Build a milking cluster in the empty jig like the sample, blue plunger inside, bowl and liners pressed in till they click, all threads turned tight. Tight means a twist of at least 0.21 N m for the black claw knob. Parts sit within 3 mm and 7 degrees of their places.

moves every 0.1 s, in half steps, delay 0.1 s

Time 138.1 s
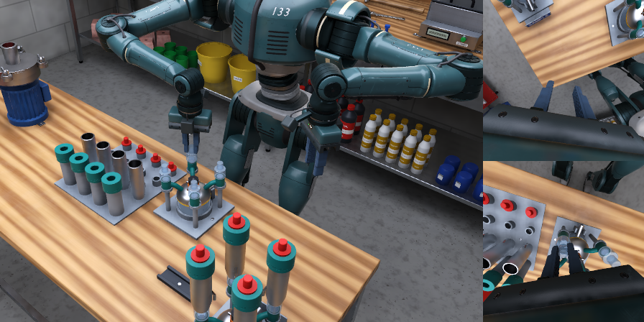C537 R472698518501600500599499487016e414632566 L547663460500600500472501596038e621610474

hold
hold
R500502500500502500512
hold
hold
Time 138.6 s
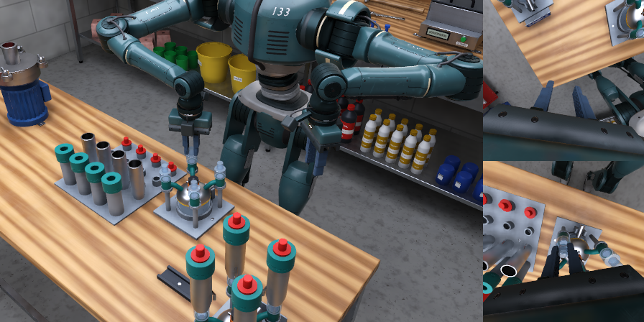C537 R472699518501600500599499486018e414633566 L547663460500600500472501596038e621610475

hold
R498486501
R498464501
R485446504
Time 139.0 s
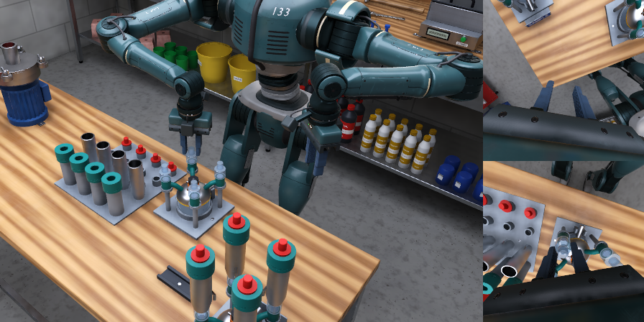C537 R472699518501600500599499486028e414632566 L547663460500600500472501596038e621610474

R465440510
R439448520
R419466527
R409482530500498500509
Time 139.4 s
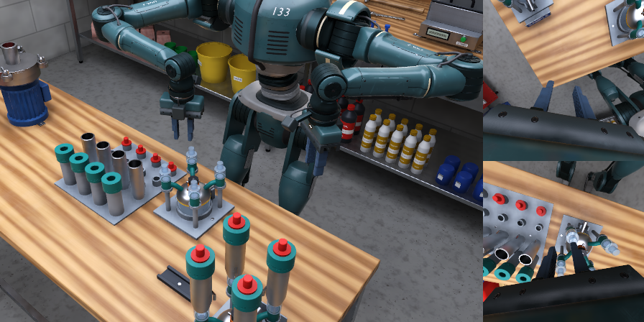C537 R462686521501600500599499486028e408625577 L547663459500600500472500596038e621610474

R406492529
R404502531500500500517
R404508531e489490576
R404510531503500500525e493486567
